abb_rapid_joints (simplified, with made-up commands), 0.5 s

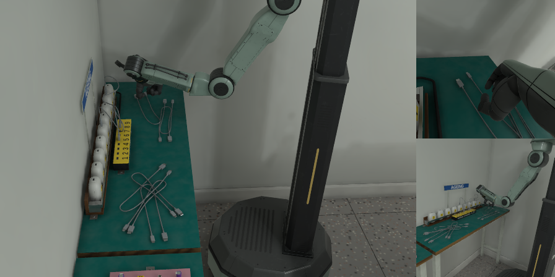R joints -5 23 82 -43 -113 118, 614 -103 49, 22 -16 -96, -53 -85 2, 5, tips 22 39 129, 24 73 131, 8 52 90, -13 49 80. Torso joints 656. Base. Camera 91 1732 1114, 11 -82 -56, -99 -16 4
MoveAbsJ [-5.2,23.3,81.5,-42.6,-112.7,117.8], v10, fine, tool0;
g_MoveTo 4.8;
Set_thumb [22.5,38.9,128.6];
Set_index [23.9,73.3,130.6];
Set_middle [7.8,52.3,89.6];
Set_ring [-13.3,48.6,79.9];
Set_torso [655.8];
Set_base [0.0,0.0,0.0];

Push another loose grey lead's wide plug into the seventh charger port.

MoveAbsJ [-1.6,37.6,54.0,-37.4,-112.2,145.7], v300, fine, tool0;
g_MoveTo 5.2;
Set_thumb [22.2,38.4,129.0];
Set_index [23.9,73.5,130.5];
Set_middle [7.5,52.7,89.2];
Set_ring [-13.3,49.0,79.8];
Set_base [0.2,0.0,0.0];
